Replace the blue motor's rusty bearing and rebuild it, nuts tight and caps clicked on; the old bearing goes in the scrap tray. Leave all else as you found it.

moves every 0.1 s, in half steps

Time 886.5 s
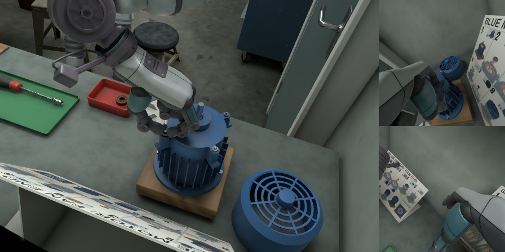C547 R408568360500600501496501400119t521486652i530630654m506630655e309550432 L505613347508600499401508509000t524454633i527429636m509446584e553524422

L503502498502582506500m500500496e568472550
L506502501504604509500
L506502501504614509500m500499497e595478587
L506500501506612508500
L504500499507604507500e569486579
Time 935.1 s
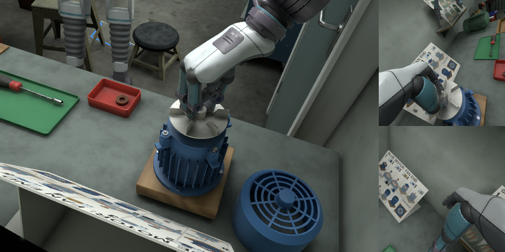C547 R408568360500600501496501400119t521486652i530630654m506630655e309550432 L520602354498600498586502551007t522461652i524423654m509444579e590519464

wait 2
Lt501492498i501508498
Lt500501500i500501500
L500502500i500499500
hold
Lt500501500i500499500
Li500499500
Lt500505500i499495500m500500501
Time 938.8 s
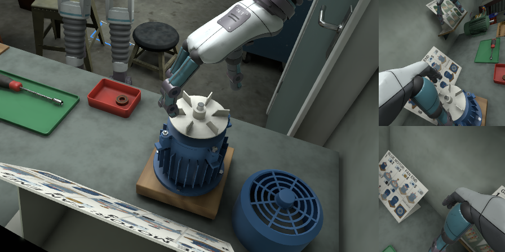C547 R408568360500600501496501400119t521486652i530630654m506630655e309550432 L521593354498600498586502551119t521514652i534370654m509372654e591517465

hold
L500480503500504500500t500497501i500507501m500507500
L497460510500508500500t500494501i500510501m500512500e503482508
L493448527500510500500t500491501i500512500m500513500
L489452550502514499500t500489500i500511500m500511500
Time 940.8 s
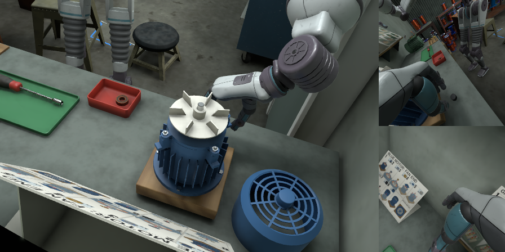C547 R408568360500600501496501400119t521486652i530630654m506630655e309550432 L541640381499600500595501470031t522469653i534417654m509417654e589531463

L501554502499510498500t500494499i500503500m500503500
L500526500t500499500i500501500m500501500
Lt500496499i500502499
L500498500500500500500t500501500i500499500
hold
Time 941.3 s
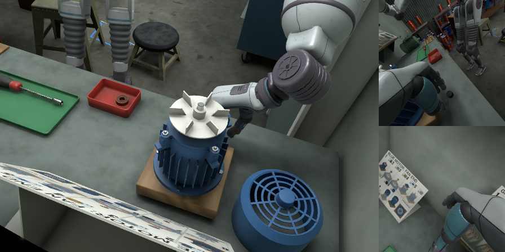C547 R408568360500600501496501400119t521486652i530630654m506630655e309550432 L541645381500600500594500467028t522466653i534418654m509418654e587534460

L500500500m500499500
Li500499500
L500500500
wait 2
L498508511
L496518522
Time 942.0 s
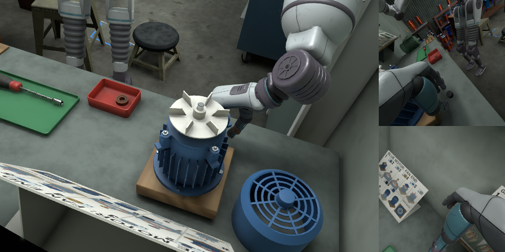C547 R408568360500600501496501400119t521486652i530630654m506630655e309550432 L541645382500600500594500467029t522467653i534417654m509417654e587534460

L498528524
L499530516
L499528508
L498520501
L500510500e497498492
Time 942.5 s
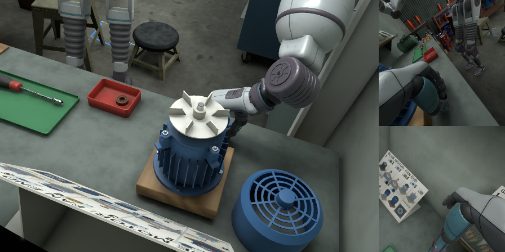C547 R408568360500600501496501400119t521486652i530630654m506630655e309550432 L540652386500600500594500467030t522467653i534417654m509417654e587537461

hold
L500500500
hold
Lt500499500i500501500m500501500
Lt500496500i500504500m500504500
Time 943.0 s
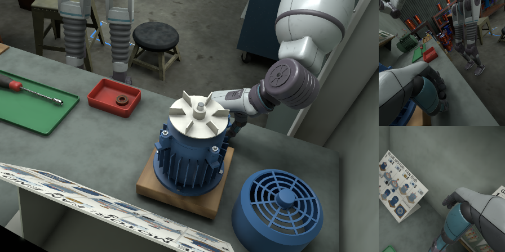C547 R408568360500600501496501400119t521486652i530630654m506630655e309550432 L540653386500600500594500467029t522467653i534418654m509417654e587536461

hold
Li500505500m500505500
Lt500497500i500505500m500505500
Li500505500
Lt499497500i500505500m500505500
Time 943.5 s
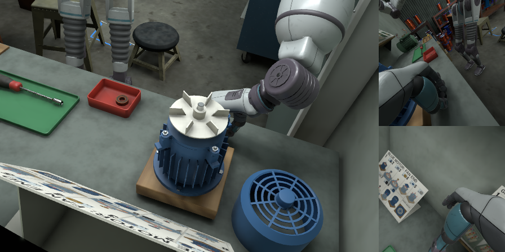C547 R408568360500600501496501400119t521486652i530630654m506630655e309551432 L540653386500600500594500467017t522462653i534425655m509424654e587536461

Lt499497500i500505500m500505500
Lt500501500i500505500m501500500
Lt500499500i500501500m500501500
Lt501494499i499501499m500502499
Lt501490498i499501499m499504498
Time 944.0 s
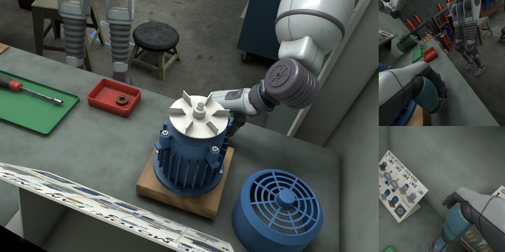C547 R408568360500600501496501400119t521486652i530630654m506630655e309551432 L540653386500600500594500467014t522462653i534428655m509426655e587536461

Lt501493498m500503498
Lt500493499i500504499m500504499
hold
hold
hold
hold
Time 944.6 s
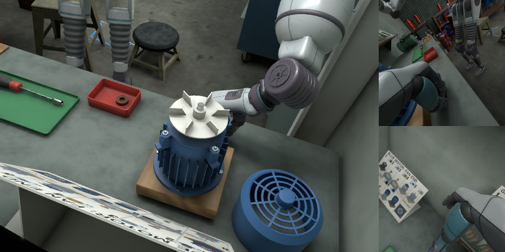C547 R408568360500600501496501400119t521486652i530630654m506630655e309551432 L540653386500600500594500467013t522461654i534428655m509427655e587536461

L500486500
L500466500
L499440498500494500500
L496422501500486500500
L490406500500480500500e525460541
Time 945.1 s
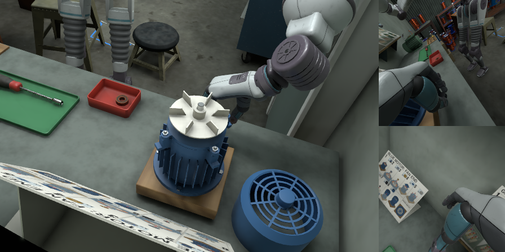C547 R408568360500600501496501400119t521486652i530630654m506630655e309551432 L540639386500600499596500474013t522461654i534428655m509427655e591532466

L484396499500474500500t501492498m500504498e524458544
L474394494501468502500e523464550
L465398493501464502500t501491497i499504499m500505498e520472545
L456404490501460502500t500490497e516478540
L447406484501460502500e511478529
